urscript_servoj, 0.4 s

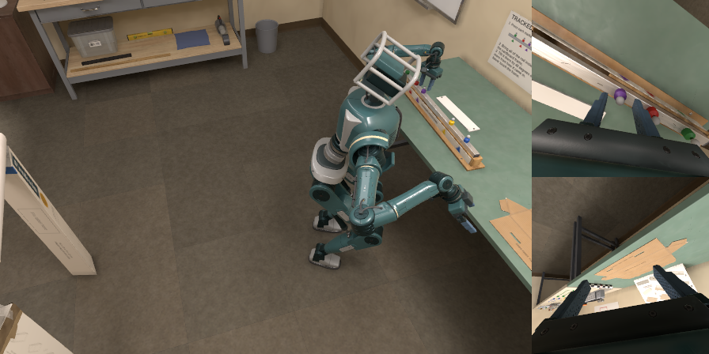R joints 115 97 -98 134 -111 70 -136, 424 -387 960, 71 -5 -70, 8 100 0, 110. L joints 92 97 -77 109 -85 104 -123, 319 498 912, 1 0 -100, -71 71 -1, 44. Torso joints 263. Base. Camera -92 -1332 2086, -17 65 -74, 97 23 -3
servoj([2.0109, 1.6915, -1.7123, 2.3304, -1.9406, 1.2231, -2.3724]) # right
rq_move(0) # right
servoj([1.6125, 1.7001, -1.3401, 1.9006, -1.4908, 1.8184, -2.1485]) # left
rq_move(153) # left
set_torso([0.263])
set_base([0.000, 0.000, 0.0000])

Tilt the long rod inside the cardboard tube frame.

servoj([1.6337, 1.6356, -1.2688, 1.8907, -1.4603, 1.9124, -1.9129]) # left
